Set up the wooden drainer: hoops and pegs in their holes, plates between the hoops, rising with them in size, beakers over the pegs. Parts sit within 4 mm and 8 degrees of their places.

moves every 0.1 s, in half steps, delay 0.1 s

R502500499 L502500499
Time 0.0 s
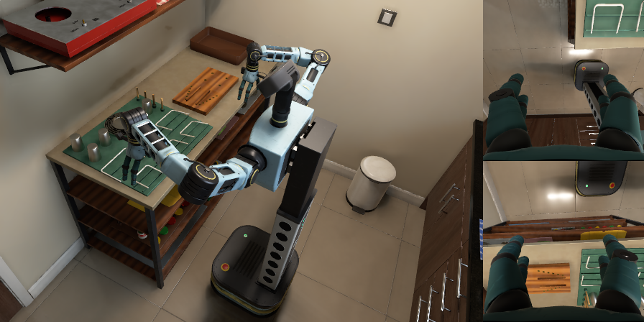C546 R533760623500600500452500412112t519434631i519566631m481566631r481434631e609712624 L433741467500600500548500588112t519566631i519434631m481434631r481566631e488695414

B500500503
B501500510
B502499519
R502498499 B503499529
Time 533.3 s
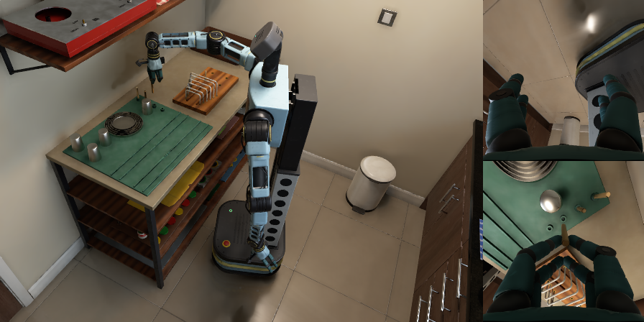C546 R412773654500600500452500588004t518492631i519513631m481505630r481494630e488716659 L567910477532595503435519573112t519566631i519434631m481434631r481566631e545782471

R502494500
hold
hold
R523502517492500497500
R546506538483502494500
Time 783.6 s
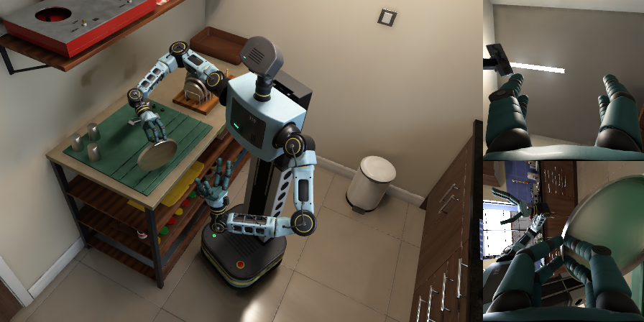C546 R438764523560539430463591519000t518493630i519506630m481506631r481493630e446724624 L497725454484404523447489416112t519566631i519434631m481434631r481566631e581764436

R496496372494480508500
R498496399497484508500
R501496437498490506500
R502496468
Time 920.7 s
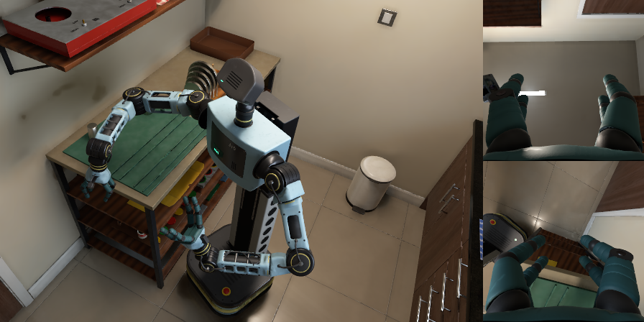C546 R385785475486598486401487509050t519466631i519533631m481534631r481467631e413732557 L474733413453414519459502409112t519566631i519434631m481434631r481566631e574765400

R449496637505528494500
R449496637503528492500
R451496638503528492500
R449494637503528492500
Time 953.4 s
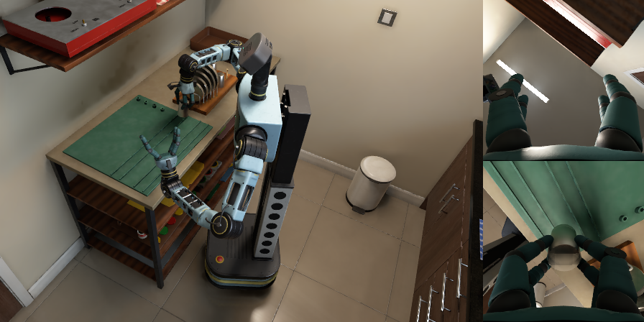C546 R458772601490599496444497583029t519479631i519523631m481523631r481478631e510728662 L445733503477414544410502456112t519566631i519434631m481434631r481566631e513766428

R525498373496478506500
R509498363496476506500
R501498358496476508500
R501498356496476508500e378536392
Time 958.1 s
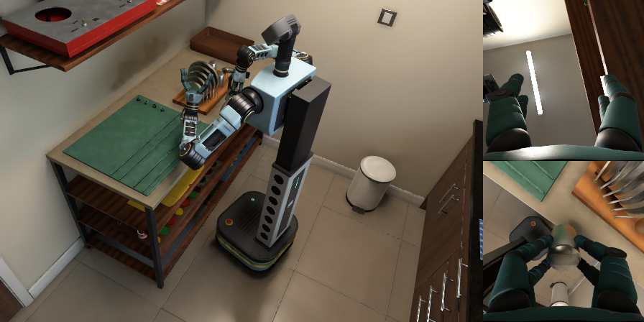C546 R514772640480598502482494598028t519478631i519523630m481522631r481478631e574739694 L469733612510414549403502523112t519566631i519434631m481434631r481566631e475765510

R496488555499510496500
R491484589499518496500
R490482611497522494500
R488484627497526494500
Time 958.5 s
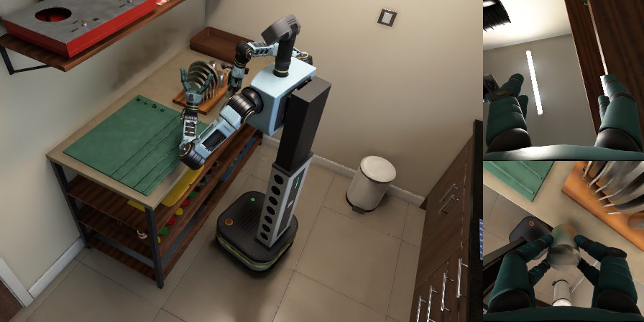C546 R512770655484599502492496600028t519478631i519523630m481522631r481478631e580737696 L469733612510414549403502523112t519566631i519434631m481434631r481566631e475765510

R487488635498526491500
R487494638498528491500
R486496639498528491500
R484498641499528493500
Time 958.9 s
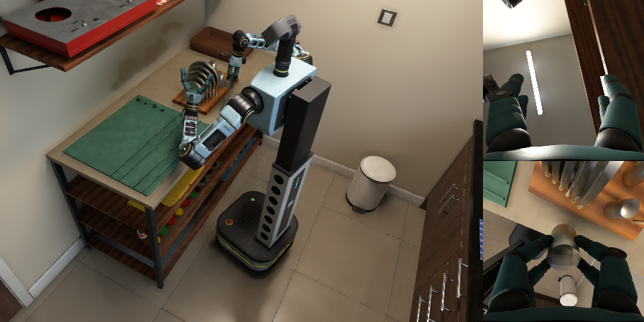C546 R510769675488599502506499600028t519478631i519523630m481522631r481478631e587734698 L469733612510414549403502523112t519566631i519434631m481434631r481566631e475765510

R484498641499528493500
R484498641499528493500
R484498641499528493500
R486500639499528493500
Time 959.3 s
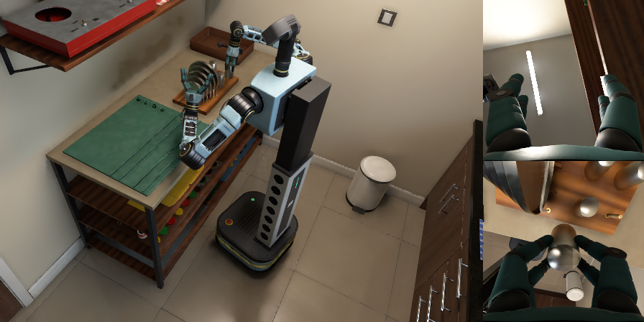C546 R507769702494600501523501597028t519478631i519523630m481522631r481478631e586732698 L469733612510414549403502523112t519566631i519434631m481434631r481566631e475765510

R484504638499528493500
R486510634499528493500
R487518625500526492500
R491528600502520493500
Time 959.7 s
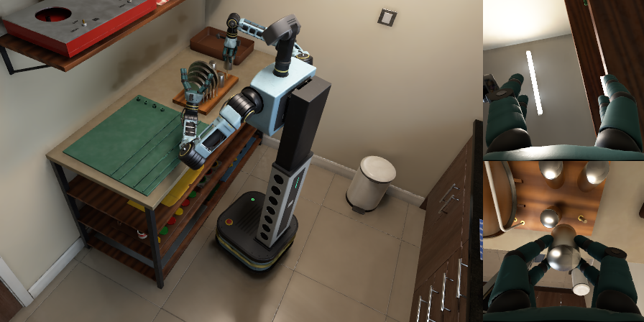C546 R505771724499600499538502592028t519478631i519523630m481522631r481478631e578730697 L469733612510414549403502523112t519566631i519434631m481434631r481566631e475765510

R494538570502514496500
R495538539
R498530518503504500500
R500518506
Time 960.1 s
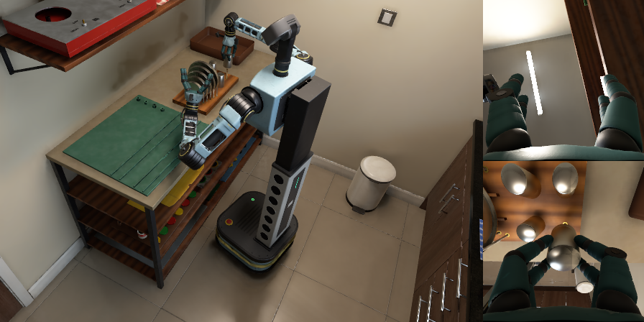C546 R505777731500600499543501590028t519478631i519523630m481522631r481478631e572730695 L469733612510414549403502523112t519566631i519434631m481434631r481566631e475765510

hold
hold
hold
hold
hold
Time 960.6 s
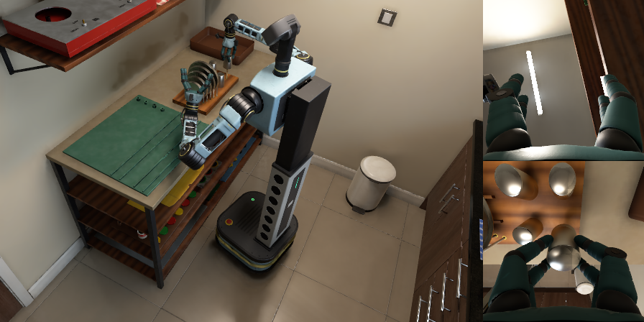C546 R505778731500600500543500590028t519478631i519523630m481522631r481478631e572731695 L469733612510414549403502523112t519566631i519434631m481434631r481566631e475765510

hold
R500498494
hold
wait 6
R503520500
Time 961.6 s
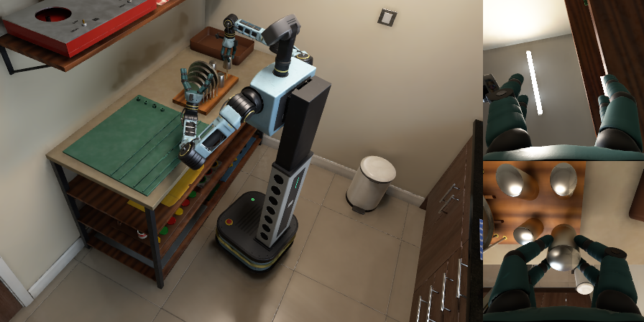C546 R504778731500600500543500590028t519478631i519523630m481522631r481478631e572731695 L469733612510414549403502523112t519566631i519434631m481434631r481566631e475765510

R503542500
R503566500
R504574499
R504570499
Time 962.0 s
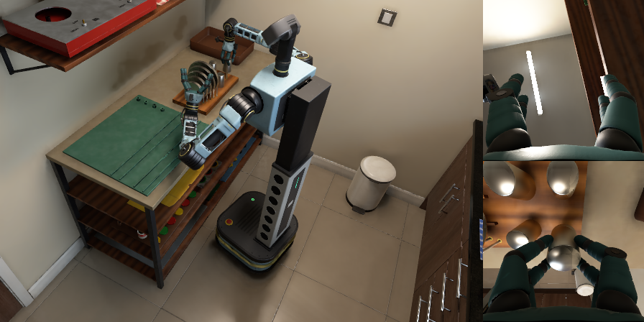C546 R505788731500600500543500590028t519478631i519523630m481522631r481478631e572734694 L469733612510414549403502523112t519566631i519434631m481434631r481566631e475765510

R503560497
R503546497
R501532499
R501520499
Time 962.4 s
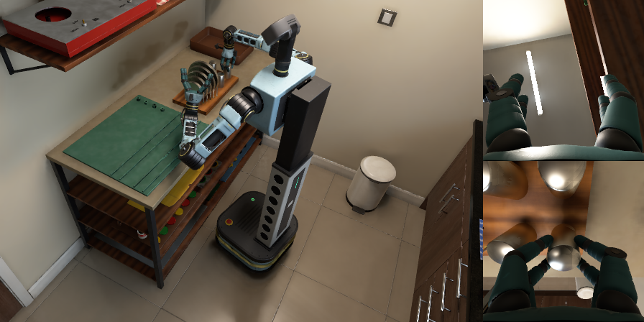C546 R505796731500600500543500590028t519478631i519523630m481522631r481478631e572737694 L469733612510414549403502523112t519566631i519434631m481434631r481566631e475765510

hold
hold
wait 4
R503500497
R503502497
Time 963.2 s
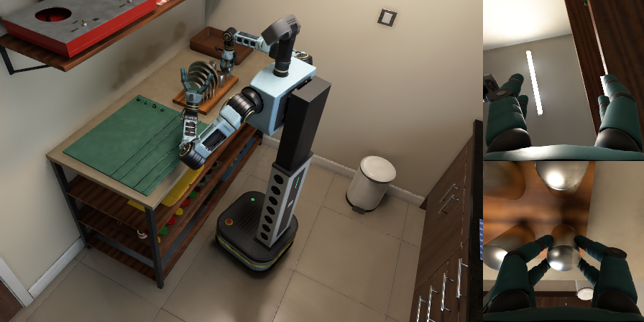C546 R505797731500600500543500590028t519478631i519523630m481522631r481478631e572738693 L469733612510414549403502523112t519566631i519434631m481434631r481566631e475765510

hold
R501502499
R501502499
hold
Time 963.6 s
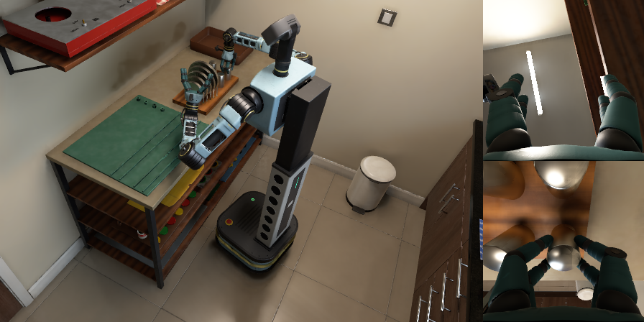C546 R505798731500600500543500590028t519478631i519523630m481522630r481478631e571738693 L469733612510414549403502523112t519566631i519434631m481434631r481566631e475765510

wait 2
R501502499t500505499i500492498m500492498r500508498
Rt500500501i500500501m500501500r500499500
Rt500498500i500502500m500502500r500498500
Rt500496500i500504500m500504500r500496500
Rt500490500i500509500m500509500r500491500
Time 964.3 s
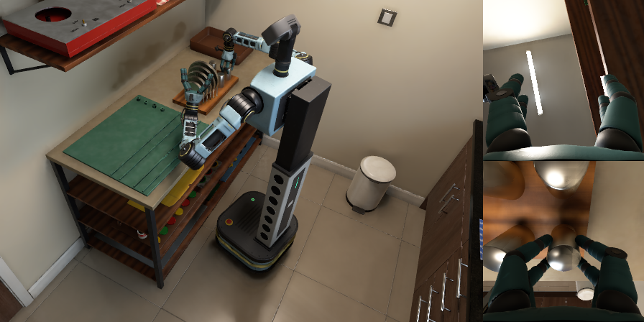C546 R505798731500600500543500590036t519475631i519526631m481526631r481474631e571738693 L469733612510414549403502523112t519566631i519434631m481434631r481566631e475765510

Rt499490500i500510500m500510500r500490500
Rt499494500i500506500m500506500r500493500
Ri500502500r500497500
hold
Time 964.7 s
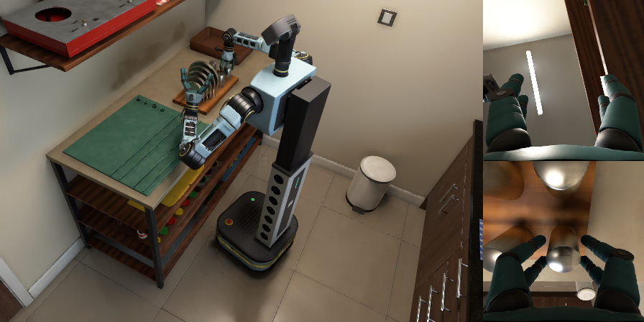C546 R505798731500600500543500590050t518467631i519533631m481533631r481467631e571738693 L469733612510414549403502523112t519566631i519434631m481434631r481566631e475765510

R503498497
R503488497
R503468497
R510444505
R519426515
